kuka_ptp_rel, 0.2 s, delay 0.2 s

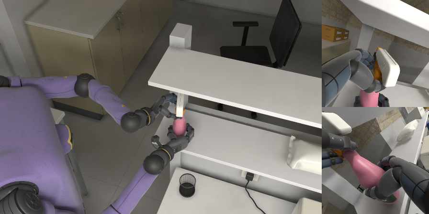R joints 29 5 -21 90 -155 34 -104, 614 -49 92, 40 90 -16, 91 -40 0, 45, tips 17 10 106, 26 71 107, 7 71 107. L joints 81 -4 -81 76 4 -98 151, 611 -42 193, 84 -31 -46, -41 -90 -14, 47, tips 18 -10 106, 26 -72 106, 7 -72 106. Torso joints 734. Camera 213 -823 1143, 27 63 -73, 91 -41 -2

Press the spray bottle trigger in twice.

R: GRIP(29.6)
L: PTP_REL {A1 -0.02, A2 0.40, A3 0.30, A4 0.20, A5 0.13, A6 0.03, A7 -0.08}
L: GRIP(56.8)
L: SET_thumb({thumb_x -0.3, thumb_y 5.0, thumb_z 0.1})
L: SET_index({index_x 0.0, index_y -5.0, index_z 0.4})
L: SET_middle({middle_x 0.0, middle_y -5.0, middle_z 0.4})
